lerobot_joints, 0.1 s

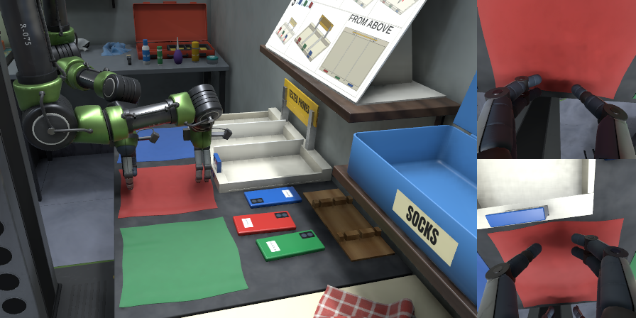R joints -12 -5 99 38 -86 103, 426 -83 42, 0 -2 -100, -1 -100 2, 46, tips 0 -32 145, 12 31 146, -12 31 147. L joints -58 -15 109 22 -62 142, 233 -83 42, 0 2 -100, -1 -100 -2, 46, tips 0 32 145, 12 -31 147, -12 -31 147. Torso joints 671. Base. Camera 274 -1083 625, 22 85 -47, 97 -23 3
{"right_j1.pos": -11.8, "right_j2.pos": -4.5, "right_j3.pos": 99.4, "right_j4.pos": 37.7, "right_j5.pos": -86.3, "right_j6.pos": 102.8, "right_grip.pos": 36, "right_thumb_x.pos": 0.0, "right_thumb_y.pos": -32.0, "right_thumb_z.pos": 145.3, "right_index_x.pos": 11.5, "right_index_y.pos": 30.9, "right_index_z.pos": 146.4, "right_middle_x.pos": -11.5, "right_middle_y.pos": 30.5, "right_middle_z.pos": 146.5, "left_j1.pos": -57.6, "left_j2.pos": -15.2, "left_j3.pos": 109.1, "left_j4.pos": 22.3, "left_j5.pos": -61.9, "left_j6.pos": 142.3, "left_grip.pos": 37, "left_thumb_x.pos": 0.0, "left_thumb_y.pos": 32.1, "left_thumb_z.pos": 145.3, "left_index_x.pos": 11.5, "left_index_y.pos": -31.1, "left_index_z.pos": 146.5, "left_middle_x.pos": -11.5, "left_middle_y.pos": -31.0, "left_middle_z.pos": 146.6, "t1.pos": 671.2, "forward.pos": 0.0, "left.pos": 0.0, "turn_left.pos": 0.0}

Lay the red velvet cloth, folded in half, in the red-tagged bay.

{"right_j1.pos": -11.8, "right_j2.pos": -4.4, "right_j3.pos": 98.9, "right_j4.pos": 37.7, "right_j5.pos": -86.1, "right_j6.pos": 102.5, "right_grip.pos": 36, "right_thumb_x.pos": 0.0, "right_thumb_y.pos": -31.7, "right_thumb_z.pos": 145.9, "right_index_x.pos": 11.5, "right_index_y.pos": 31.1, "right_index_z.pos": 147.1, "right_middle_x.pos": -11.5, "right_middle_y.pos": 30.7, "right_middle_z.pos": 147.2, "left_j1.pos": -57.6, "left_j2.pos": -15.2, "left_j3.pos": 108.7, "left_j4.pos": 22.4, "left_j5.pos": -61.4, "left_j6.pos": 142.0, "left_grip.pos": 37, "left_thumb_x.pos": 0.0, "left_thumb_y.pos": 32.2, "left_thumb_z.pos": 145.0, "left_index_x.pos": 11.5, "left_index_y.pos": -30.8, "left_index_z.pos": 146.5, "left_middle_x.pos": -11.5, "left_middle_y.pos": -31.6, "left_middle_z.pos": 146.4, "t1.pos": 671.1, "forward.pos": 0.0, "left.pos": 0.0, "turn_left.pos": 0.0}
